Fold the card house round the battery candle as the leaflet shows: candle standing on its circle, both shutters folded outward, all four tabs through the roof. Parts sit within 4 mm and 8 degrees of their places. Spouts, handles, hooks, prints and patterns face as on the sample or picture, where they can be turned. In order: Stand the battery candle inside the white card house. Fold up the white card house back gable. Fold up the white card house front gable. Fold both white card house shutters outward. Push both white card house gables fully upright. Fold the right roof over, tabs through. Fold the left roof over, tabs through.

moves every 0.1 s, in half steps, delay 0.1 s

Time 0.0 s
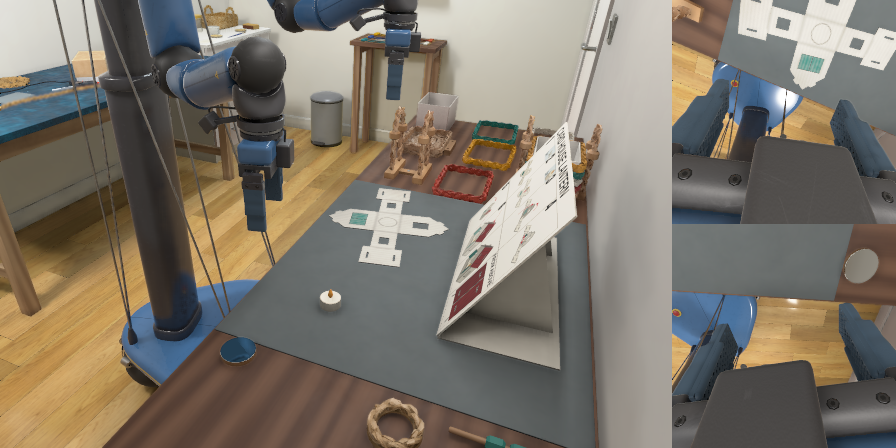C530 R471597426500600500486500401094e425556488 L531572520500600500486500401094e474537570

hold
B501497498
B503488492
B505476483
B507465476
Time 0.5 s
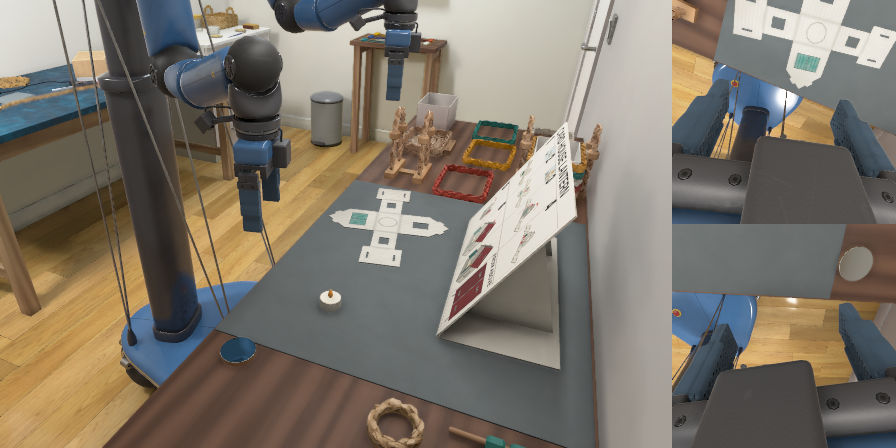C530 R470596423500600499484499401094e424556486 L531571516500600499484499401094e474537567

B509456470
B511449465
B511445462
B511444461
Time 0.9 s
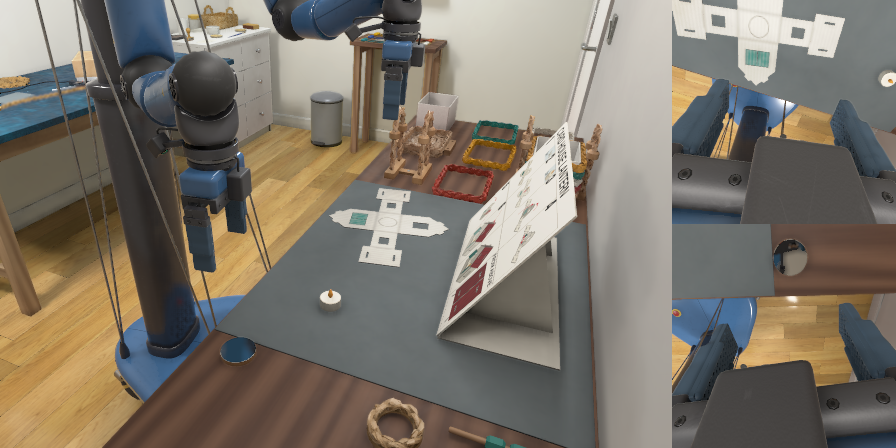C530 R457597395500600500475500403094e419556466 L527572481500600500475500403094e476537542

B510447463
R497496505 B510451465
B509458470
B507466476
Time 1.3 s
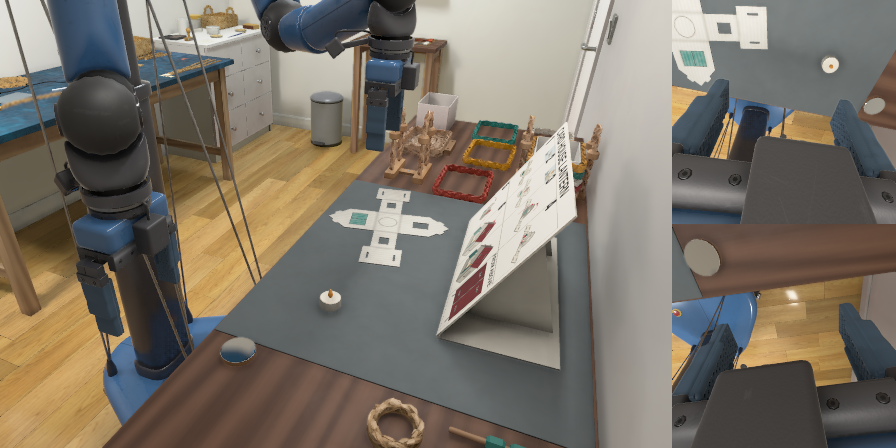C530 R441597368500600500465500406094e409556440 L519572447500600500465500406094e474537509

B505476483
B503487490
hold
hold
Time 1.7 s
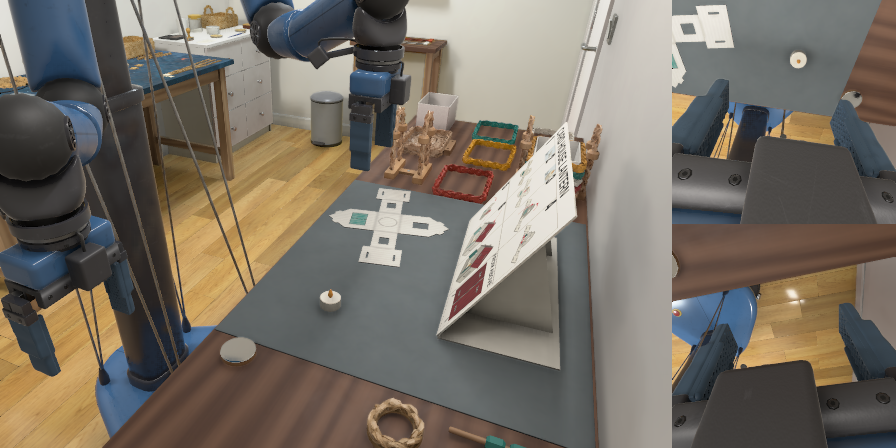C530 R431598354500600501460501408094e403556428 L513572428500600501460501408094e472537493

hold
hold
hold
L497500492
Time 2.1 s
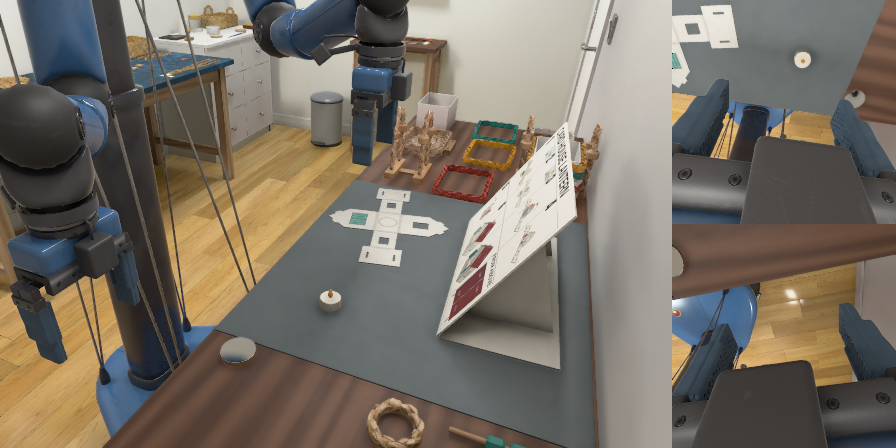C530 R432597357500600500460500408094e403556429 L514572431500600500460500408094e472537494

hold
hold
hold
hold
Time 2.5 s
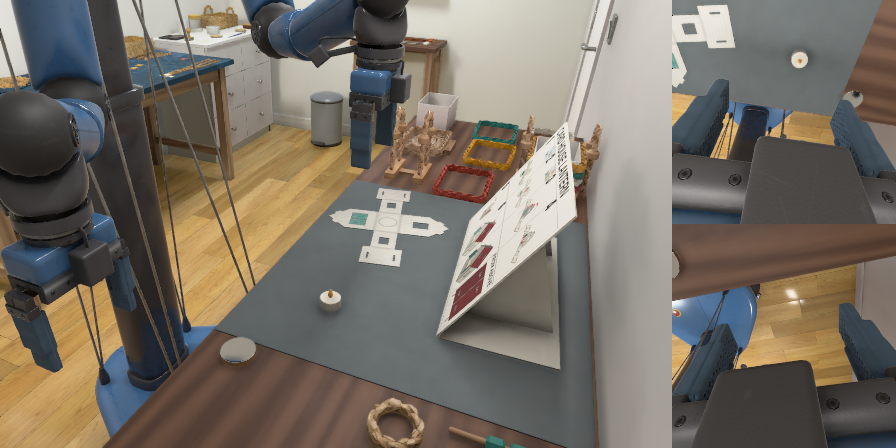C530 R431597355500600500460500408094e403556428 L514572429500600500460500408094e472537494

R499502502 L499504502
R498518499e500516500 L499516497e500516500
R499534497e500534500 L499534497e500534500
R501546498e500542500 L501546498e499544502
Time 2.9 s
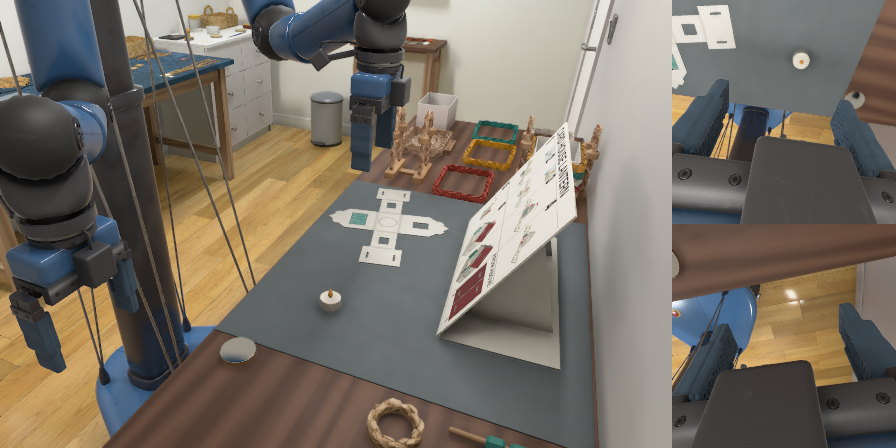C530 R431600356500600500460500408094e403557428 L514574430500600500460500408094e472538494

R503548499e499542502 L500548500e499542502
R501546503e499540502 L501546503e499542502
R499538502e500540500 L499540502e500540500
R499534502e500540500 L499534502e501540498
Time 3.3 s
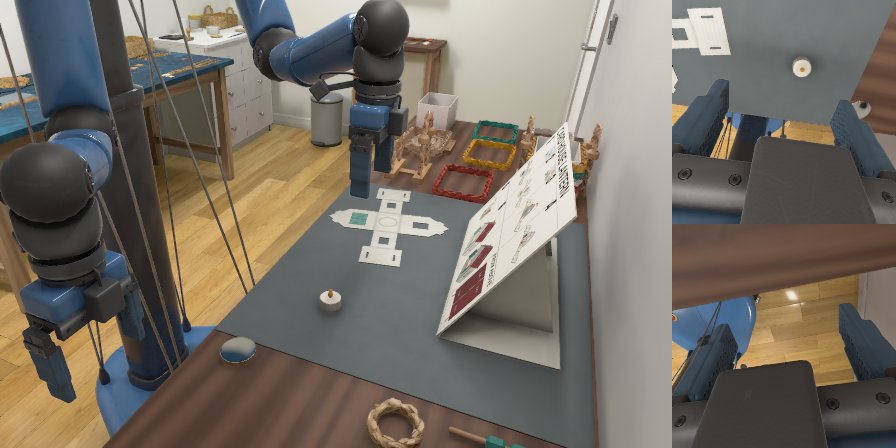C530 R431609355500600500460500408094e403566429 L514584430500600500460500408094e472548494

R498526499e501540498 L500526500e502538496
Re501524498 Le502522496
R501502498
hold
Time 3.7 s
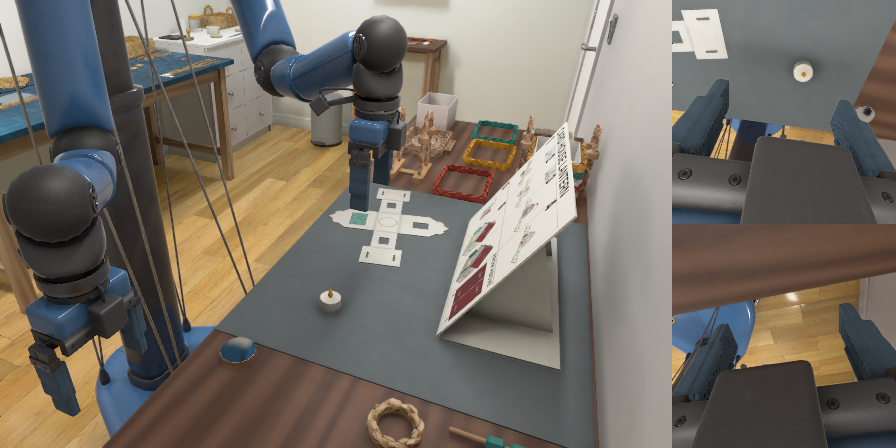C530 R431615355500600500460500408094e403574428 L514589430500600500460500408094e472555494

hold
hold
R514502518499498497464 L504506520498498499500
R531506537497496492500 L512514541495496497500
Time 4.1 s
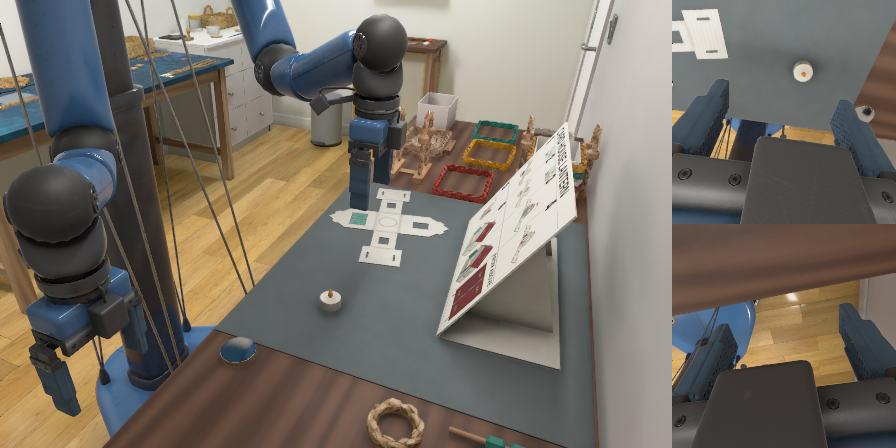C530 R432615356500600500460500408094e403574428 L514590430500600500460500408094e472555494

R550508559495496487500 L519522567495494496500
R565510573495494482500 L523524586495494496500
R571510580495492482500 L524526593496492498500
R571512580495494482500 L524528593500492500500
